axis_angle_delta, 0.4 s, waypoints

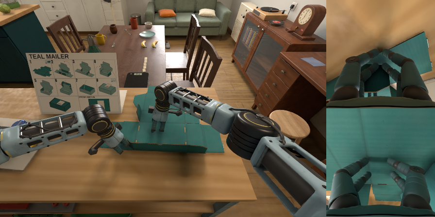R 558 31 19, 3 19 -98, -100 2 -2, 38, tips 19 -33 130, 19 21 128, -19 31 131, -19 -31 130. L 447 185 22, 13 -9 -99, 61 79 0, 6, tips 19 11 131, 19 -11 131, -19 -12 131, -19 11 131. Base. Head 0 47. Camera 129 1 595, 68 0 -73, 0 -100 0

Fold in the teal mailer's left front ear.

right position: -0.1 0.0 -1.3; rotation: 0.64 0.74 0.22 1.4; gripper: 4.4; thumb: 0.0 0.2 0.1; index: 0.0 0.9 0.3; middle: 0.0 0.0 0.0; ring: 0.0 0.0 0.0
left position: 3.4 -2.1 1.0; rotation: 0.02 0.01 -1.00 42.5; gripper: 0.6; thumb: 0.0 0.1 0.0; index: 0.0 -0.1 0.0; middle: 0.0 0.1 0.0; ring: 0.0 0.0 0.0
base: 0.0 0.0 0.0
